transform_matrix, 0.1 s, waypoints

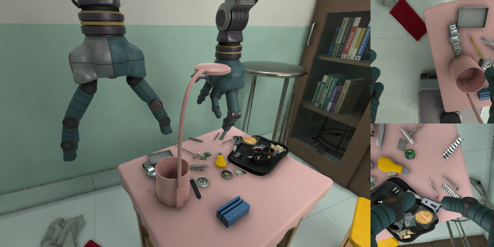R 787 -220 116, 3 -2 -100, 99 -14 3, 47, tips 0 -47 225, 37 164 207, 0 28 211, -37 164 207. L 680 153 191, 0 0 -100, 0 -100 0, 202, tips 0 120 232, 37 -117 234, 0 -117 234, -37 -117 234. Camera 225 159 444, 82 -33 -46, -37 -93 1
right matrix: 0.137 0.990 0.025 0.787 0.990 -0.137 -0.023 -0.220 -0.019 0.028 -0.999 0.116; gripper: 0.047; thumb: 0.000 -0.047 0.225; index: 0.037 0.164 0.207; middle: 0.000 0.028 0.211; ring: -0.037 0.164 0.207
left matrix: 1.000 0.001 0.000 0.680 0.001 -1.000 0.001 0.153 0.000 -0.001 -1.000 0.191; gripper: 0.202; thumb: 0.000 0.120 0.232; index: 0.037 -0.117 0.234; middle: 0.000 -0.117 0.234; ring: -0.037 -0.117 0.234

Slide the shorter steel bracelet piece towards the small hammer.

right matrix: 0.291 0.956 0.040 0.794 0.957 -0.290 -0.026 -0.201 -0.014 0.046 -0.999 0.096; gripper: 0.034; thumb: 0.000 -0.036 0.208; index: 0.037 0.163 0.207; middle: 0.000 0.024 0.211; ring: -0.037 0.163 0.207
left matrix: 1.000 0.001 -0.001 0.680 0.001 -1.000 0.001 0.152 -0.001 -0.001 -1.000 0.190
